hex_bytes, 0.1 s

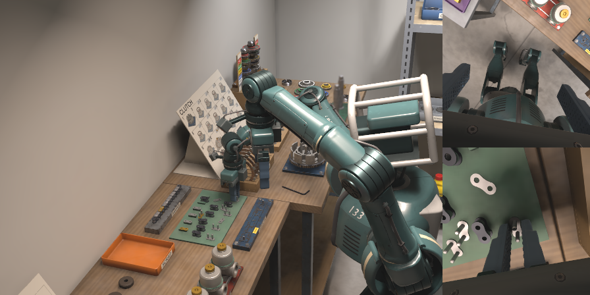R -20 1116 1677, 0 100 0, 44 0 90, 15. L 52 699 1156, 0 100 0, -4 0 100, 110. Base. Camera 1140, -3 48 88, 100 6 0

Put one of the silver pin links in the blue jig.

800800800800800800FFF800800800800800800000800800800
